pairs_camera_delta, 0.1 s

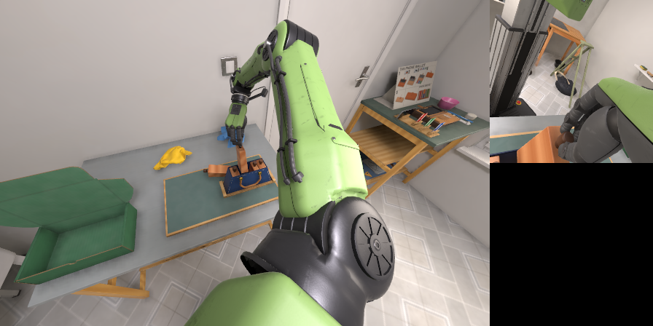R -22 -84 637, 2 77 64, -33 61 -72, 7, tips 16 35 124, 24 60 126, 6 55 125, -10 43 55. Base. Head -49 49. Camera 703, 0 -66 -75

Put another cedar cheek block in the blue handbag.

position x=-1 y=+3 z=+2 rotation rx=+0.5 ry=+0.0 rz=+0.0 grip=-7 thumb thumb_x=+2 thumb_y=+14 thumb_z=-4 index index_x=-2 index_y=-12 index_z=-5 middle middle_x=+0 middle_y=-3 middle_z=-1 ring ring_x=+0 ring_y=-1 ring_z=+1
